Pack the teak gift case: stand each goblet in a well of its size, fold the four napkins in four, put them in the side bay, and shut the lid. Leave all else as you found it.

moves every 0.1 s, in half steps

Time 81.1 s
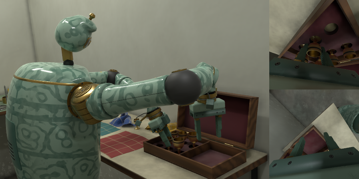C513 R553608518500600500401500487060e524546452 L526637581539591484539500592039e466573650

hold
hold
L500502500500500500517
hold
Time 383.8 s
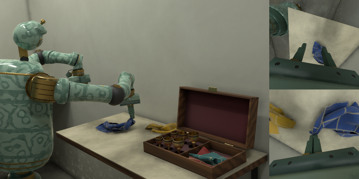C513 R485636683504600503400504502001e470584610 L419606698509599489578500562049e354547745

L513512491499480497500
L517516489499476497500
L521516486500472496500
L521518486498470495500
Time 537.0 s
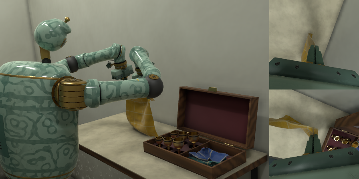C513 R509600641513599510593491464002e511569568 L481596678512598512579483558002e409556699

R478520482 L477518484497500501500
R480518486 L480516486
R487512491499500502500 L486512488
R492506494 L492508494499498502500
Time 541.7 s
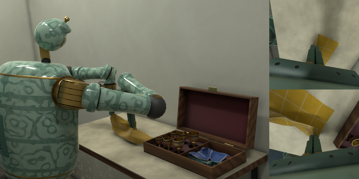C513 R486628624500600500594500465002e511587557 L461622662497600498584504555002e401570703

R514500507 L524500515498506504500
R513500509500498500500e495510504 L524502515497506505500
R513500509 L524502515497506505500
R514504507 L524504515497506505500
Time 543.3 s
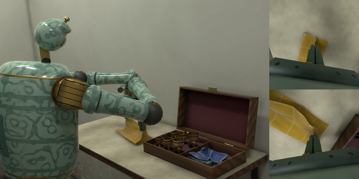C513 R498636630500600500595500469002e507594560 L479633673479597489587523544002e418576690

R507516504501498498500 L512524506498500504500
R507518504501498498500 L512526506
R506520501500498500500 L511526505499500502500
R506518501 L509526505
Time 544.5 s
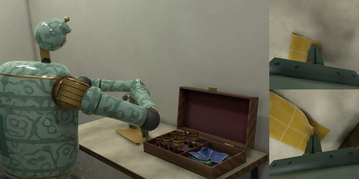C513 R500645631501600500595500470002e504600560 L483645675477597488586526543002e424583683

hold
R500502500
R500504500500500500510 L502500501500500500510
R503506499500500500508 L505502503500500500508
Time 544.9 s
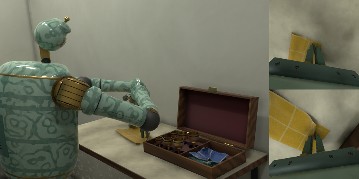C513 R500646631501600500595500470010e504600560 L484645675477597488586526543011e424583682

R506506496500500500516 L511502505500500500519
R512502495 L514498507
R517496493e500504496 L518494509
R516486495 L516492508
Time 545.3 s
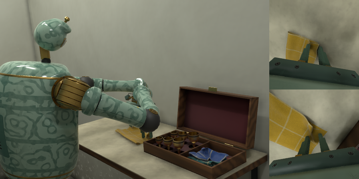C513 R503646630500600500595500470028e504601559 L487645677477597488586526543026e428582678

R511482497 L514488507
R506478501500502500500 L508484506504496497500
R503478504500508500504 L503484504505492494504
R499480506500512500500 L496484503507486490500
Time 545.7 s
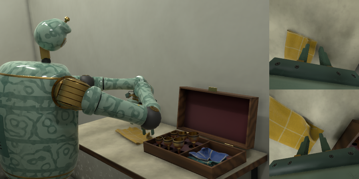C513 R504642631500600500594500467032e505598559 L489642678480597489585522547030e428581678

R497484510500516500500 L492482503507484486500
R496484512500518500500 L487482503508482484500
R495486513500518500504 L487482500510482485505
R495484513500518500500 L488482501510482485500
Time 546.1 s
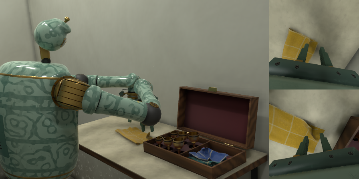C513 R504639634500600500589500455036e506595562 L486639678493600495580509560035e420580688

R495484513500518500500 L488482501508482484503
R496484512500516500500 L488482501507482486500
R496484512502516501504 L488482501507482486500
R496486512502516501500 L490482502508484488500
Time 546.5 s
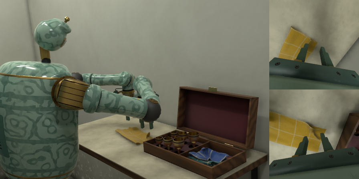C513 R503636636500600500583500444040e506592565 L484635679504600501571497570038e412579695

R497488510501514498500 L490486502507486490500
R498492508501510498500 L492490503505490491500
R498494504500506500500 L496494500503494495503
L496496498
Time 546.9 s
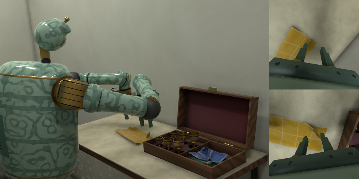C513 R503634638500600500579500439040e506590567 L483633679509599505566491574041e409578697

hold
L498498499500500500500
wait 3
R500500500500502500500 L499500497500496500500
R499500502500504500503 L496500494499492497500
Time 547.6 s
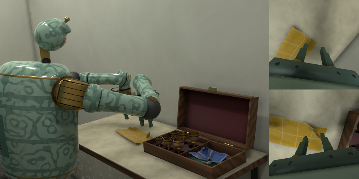C513 R503634638500600500579500439040e506590567 L483633679509600505566491575041e409577698

R500500504500506500500 L490500488498486495500
R501498507500508500500 L486500484499478493503
R502500510500508500500 L483500480500472491500
R502500510503510499500 L482498477498468490500
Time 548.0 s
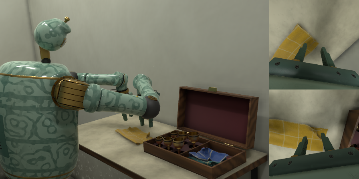C513 R503634639500600500575500434043e506590568 L480633676513599506553488584044e406577699

R502500510503512499500 L481500475498468490500
R502500510500512500504 L481500475498468490503
R501500512500512500500 L483500476498466490500
R501502512500512500503 L486500475498466490500
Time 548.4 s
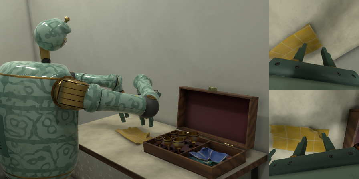C513 R504635642500600500569500428047e505589570 L477633671519598509529486594047e403577701

R499502511500512500500 L487502473497468489500
R496502512500512500500 L489502469497468489500
R494502515501512498500 L491504464496468491500
R492504516503512499500 L497504462494468490500
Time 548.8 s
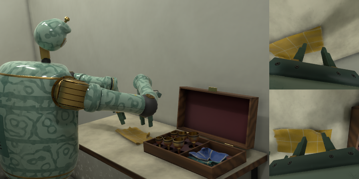C513 R503635644500600500563500422047e503589573 L475634665523597512508486599047e403577701

R489504517502514501500 L499504462495468488500
R487504516500514500500 L502506461495468488500
R487504516500514500500 L503506459494468490500
R488508514500512500500 L505506460494468490500
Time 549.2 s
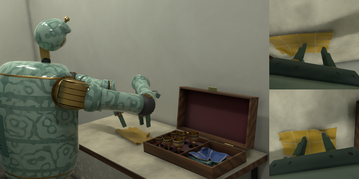C513 R501637648500600500554500416047e501589576 L475635656528595514481491598047e407578698

R485512517500512500500 L510510463494470490500
R482514518501512498500 L516514463493472492500
R480516517503508499500 L520516470494476495500
R480518512502506501500 L520516474495482497500
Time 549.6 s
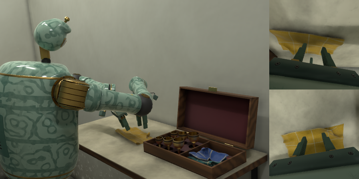C513 R497640652500600500547500412047e499590580 L478638649530594516460497592047e413580693

R485514508500504500500 L515512483495490497500
R491506504 L510506489496494498500
R496502503500502500500 L503502495
hold
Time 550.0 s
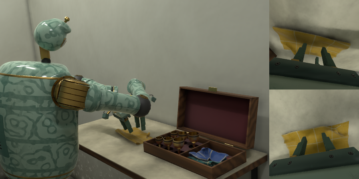C513 R495642653500600500545500411047e497591581 L481640646530594515455500589047e416582691

hold
hold
R498500499 L500502500
R498502499 L501504498
R499506497 L499508497
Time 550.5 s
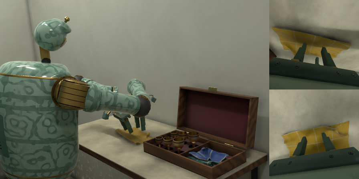C513 R495642653500600500545500411047e497591581 L481641646530594515455500589047e416582691

R499508497 L496510498501500498500
R499512497 L496514498
R498514499502500501500 L498516499
R498512499 L500516500
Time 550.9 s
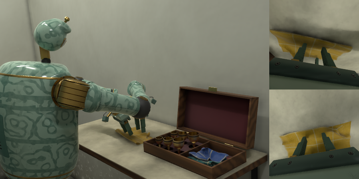C513 R495645653500600500545501411047e497593581 L480644646531594516455500589047e415584691

R501510498 L498512499
R501506498 L496508498
R498504499 L498504499
hold
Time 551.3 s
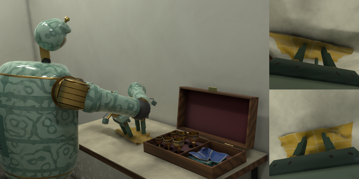C513 R495647653499600501545501411047e496594580 L480646646531594516455500589047e415586690

hold
hold
R498502499 L500502500
R500506500 L502506501
R500510500 L502508501
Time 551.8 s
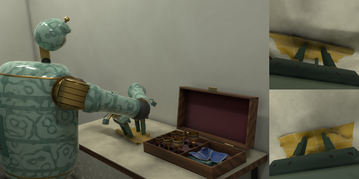C513 R495648653499600501545501411047e496594580 L481647646531594516455500589047e415586690

R498508499 L502506501502500501500
R498506499 L500506500
R501506498
hold
hold
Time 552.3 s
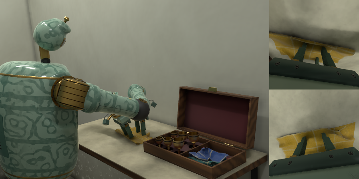C513 R495649653500600501545501411047e496595580 L481647646531594516455500589047e415587690

L500504500
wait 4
L500506500500500500500
R501504498500500500496 L500506500500500500497
hold
L499504502
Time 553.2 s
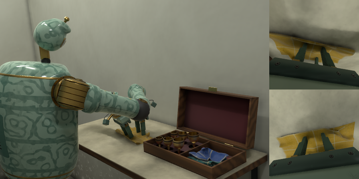C513 R495649653500600501545501411044e496595580 L481647646531594516455500589044e415587690

R500506500
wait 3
R501504498 L499506502
R501504498500500500495 L499506502500500500494
hold
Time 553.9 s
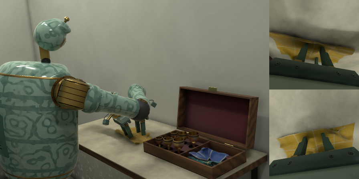C513 R495649653500600501545501411039e496595580 L481647646532594516455500589038e415587690

R500506500
hold
R500504500500500500494 L500506500499500502495
hold
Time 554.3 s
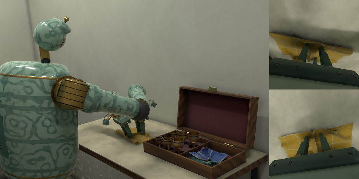C513 R495649653500600501545501411033e496595580 L481647646531594515455500589033e415587690

R500506500
hold
R500506500500500500496 L499506502500500500495
R500504500
hold
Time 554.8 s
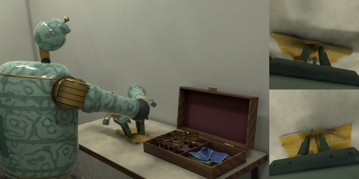C513 R495649653500600501545501411029e496595580 L481647646531594515455501589029e415587690

hold
R501506498
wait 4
R500504500499500502494 L499506502502498501495
hold
R500506500
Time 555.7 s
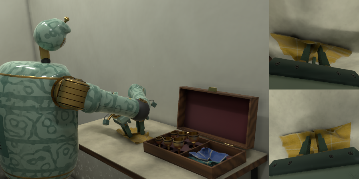C513 R495649653499600501545501411023e496595580 L481647646531594516455500589024e415587690

hold
R498506499500500500495 L499506502499500502495
hold
R501504498
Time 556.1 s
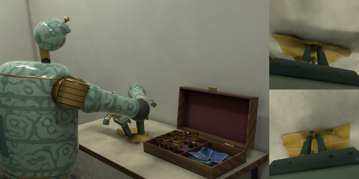C513 R495649653499600501545501411018e496595580 L481647646531594515455500589019e415587690

hold
R500506500500500500494 L499506502500500500493
hold
hold
hold
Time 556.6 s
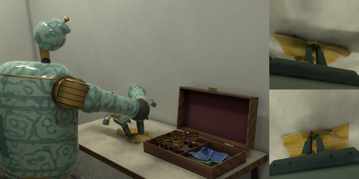C513 R495649653500600501545501411013e496595580 L481647646531594515455501589013e415587690

R500504500500500500494 L500506500502500501494
R500504500500500500494 L500506500502500501494
hold
R500506500
hold
hold
R500504500
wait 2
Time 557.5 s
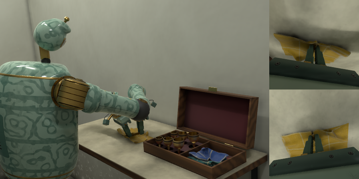C513 R495649653500600501545501411008e496595580 L481647646531594516455500589007e415587690

R500506500
hold
hold
R500504500
hold
hold
R500506500
hold
hold
R500504500
hold
hold
R500506500
hold
hold
R500504500
hold
hold
R500506500
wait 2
R500504500
hold
R500506500
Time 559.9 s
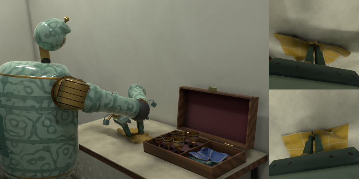C513 R495649653500600501545501411008e496595580 L481647646531594516455500589007e415587690

hold
hold
R500504500
hold
hold
R500506500
hold
hold
R500504500
hold
R500506500
hold
hold
R500504500
hold
hold
R500506500
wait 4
R500500500 L500500500
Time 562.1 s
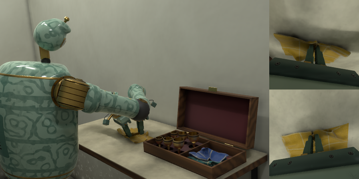C513 R495649653500600501545501411008e496595580 L481647646531594516455500589007e415587690

hold
hold
hold
R500500500 L500500500
hold
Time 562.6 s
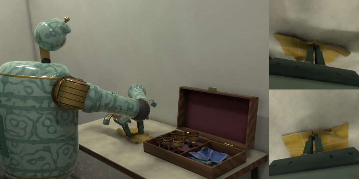C513 R495648653500600501545501411008e496595580 L481647646531594516455500589007e415586690

hold
hold
hold
R498500499500500500504 L498500499500500500505
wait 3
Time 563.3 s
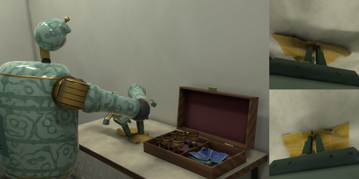C513 R495648653500600501545501411012e496595580 L481647646531594516455500589012e415586690

R500498500500500500494 L500500500500500500494
R500498500500500500494 L500500500500500500494
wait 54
R500502500
hold
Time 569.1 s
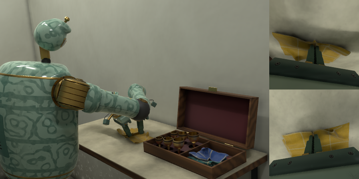C513 R495648653499600501545501411003e496595580 L481647646531594516455500589003e415586690

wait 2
R501502498
L498502499
R501496498 L498498499
R499490497 L498490499
R500484500 L500484500
